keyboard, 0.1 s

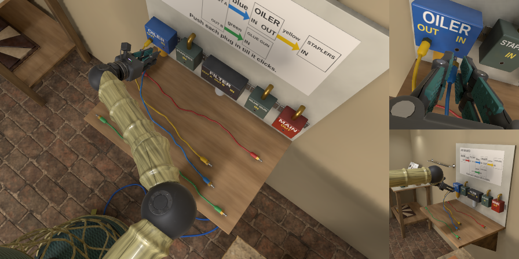R -139 880 572, 53 51 67, 79 -1 -61, 15. Camera 1851, 2 95 31, 100 -3 0

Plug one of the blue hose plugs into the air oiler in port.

> x15
